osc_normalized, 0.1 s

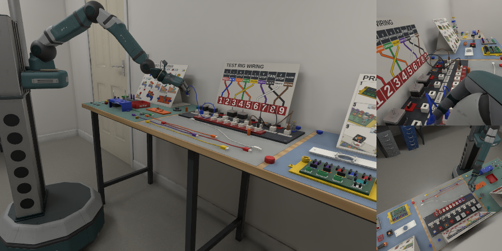R 715 -348 136, 72 18 -67, 27 -96 3, 3, tips 15 35 124, 15 61 126, 7 45 63. Base. Camera 175 -1449 297, 43 86 -27, 90 -44 3

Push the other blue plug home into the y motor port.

[0.108, -0.063, -0.015, 0.000, 0.000, 0.000, 1.00, 0.000, 0.000, 0.000, 0.000, 0.000, 0.000, 0.000, 0.000, 0.000, 0.000, 0.000, 0.000]
